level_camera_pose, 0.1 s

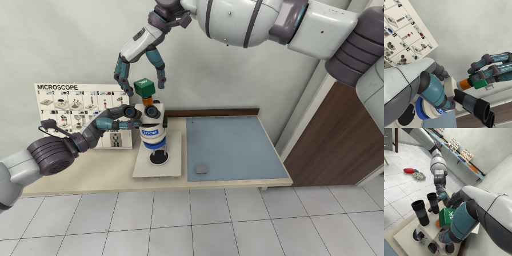R -149 256 473, 0 100 1, -94 0 -34, 77, tips 21 9 153, 34 107 155, 9 107 155. L -194 357 443, 98 0 21, 21 -13 -97, 74, tips 18 -20 156, 33 -111 157, 9 -118 154. Base. Head -3 43. Camera 1354, 0 68 73, 100 0 0
R463564368500600501406500466077t500500500i500500500m500500500 L451589361598500521521487403074t500500500i500500500m500500500 B500500500 E500500

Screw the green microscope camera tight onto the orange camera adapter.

R462564368500600500424500435077 L451589361598500522522487403059t502485499i499511501 E501500
